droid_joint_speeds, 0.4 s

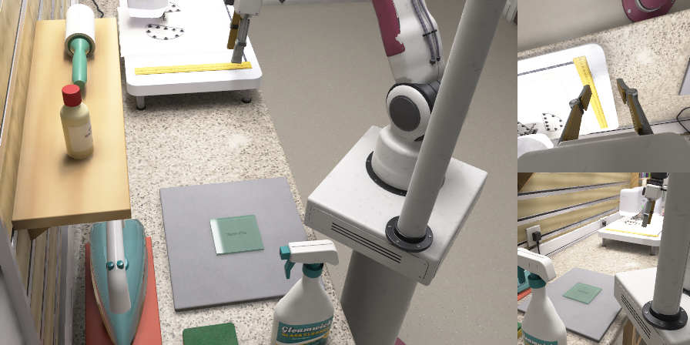R joints 17 32 96 10 48 -69, 554 -131 917, 11 10 -99, -71 71 -1, 58. Camera -210 1021 1719, 37 -65 -66, -84 -55 6

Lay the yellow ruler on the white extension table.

[0.00, -0.11, 0.12, 0.00, -0.01, 0.00, 0.60]
